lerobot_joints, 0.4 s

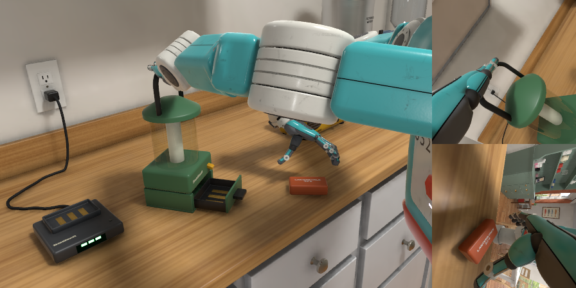R joints 25 81 -39 106 -67 101 15, 182 -254 50, 3 45 -89, -100 5 -1, 63, tips 10 -22 73, 14 82 74, 3 83 75, -8 84 72, -20 80 58. L joints 104 -10 -106 50 -40 19 147, 415 -201 218, 20 -48 -86, -33 79 -52, 20, tips 37 -69 49, 18 -96 62, 3 -101 67, -12 -97 63, -26 -82 56. Torso joints 431. Camera 280 430 390, 11 -92 -39, -99 -9 -7
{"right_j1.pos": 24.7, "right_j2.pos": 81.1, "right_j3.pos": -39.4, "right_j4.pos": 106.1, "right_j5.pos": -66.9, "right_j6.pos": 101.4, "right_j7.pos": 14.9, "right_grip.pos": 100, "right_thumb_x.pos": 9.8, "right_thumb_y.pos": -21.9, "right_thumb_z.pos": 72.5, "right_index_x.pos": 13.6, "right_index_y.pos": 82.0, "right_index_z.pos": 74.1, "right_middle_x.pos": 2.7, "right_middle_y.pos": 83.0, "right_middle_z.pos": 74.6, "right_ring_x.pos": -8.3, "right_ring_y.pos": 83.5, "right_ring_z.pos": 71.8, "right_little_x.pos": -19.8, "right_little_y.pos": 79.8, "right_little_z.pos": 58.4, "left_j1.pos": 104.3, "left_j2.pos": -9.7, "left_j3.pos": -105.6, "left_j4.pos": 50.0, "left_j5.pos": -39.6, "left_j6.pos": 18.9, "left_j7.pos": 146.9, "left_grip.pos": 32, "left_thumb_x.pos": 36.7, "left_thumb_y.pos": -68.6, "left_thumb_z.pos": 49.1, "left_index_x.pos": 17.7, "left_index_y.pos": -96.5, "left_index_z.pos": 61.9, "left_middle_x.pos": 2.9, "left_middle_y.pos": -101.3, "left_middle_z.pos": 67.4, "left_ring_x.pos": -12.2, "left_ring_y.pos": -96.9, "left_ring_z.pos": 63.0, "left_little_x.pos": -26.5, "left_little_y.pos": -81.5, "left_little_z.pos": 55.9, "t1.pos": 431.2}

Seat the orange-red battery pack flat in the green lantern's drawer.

{"right_j1.pos": 23.3, "right_j2.pos": 76.7, "right_j3.pos": -41.5, "right_j4.pos": 104.7, "right_j5.pos": -71.3, "right_j6.pos": 99.0, "right_j7.pos": 14.9, "right_grip.pos": 100, "right_thumb_x.pos": 9.8, "right_thumb_y.pos": -18.4, "right_thumb_z.pos": 75.1, "right_index_x.pos": 13.6, "right_index_y.pos": 77.6, "right_index_z.pos": 77.0, "right_middle_x.pos": 2.7, "right_middle_y.pos": 78.6, "right_middle_z.pos": 77.6, "right_ring_x.pos": -8.3, "right_ring_y.pos": 78.3, "right_ring_z.pos": 75.6, "right_little_x.pos": -18.9, "right_little_y.pos": 76.4, "right_little_z.pos": 61.7, "left_j1.pos": 104.0, "left_j2.pos": -11.0, "left_j3.pos": -106.8, "left_j4.pos": 48.2, "left_j5.pos": -39.6, "left_j6.pos": 20.5, "left_j7.pos": 147.6, "left_grip.pos": 7, "left_thumb_x.pos": 37.4, "left_thumb_y.pos": -68.3, "left_thumb_z.pos": 49.9, "left_index_x.pos": 12.9, "left_index_y.pos": -75.4, "left_index_z.pos": 78.5, "left_middle_x.pos": 4.9, "left_middle_y.pos": -92.2, "left_middle_z.pos": 74.7, "left_ring_x.pos": -11.5, "left_ring_y.pos": -95.9, "left_ring_z.pos": 63.8, "left_little_x.pos": -26.4, "left_little_y.pos": -81.7, "left_little_z.pos": 55.1, "t1.pos": 430.6}
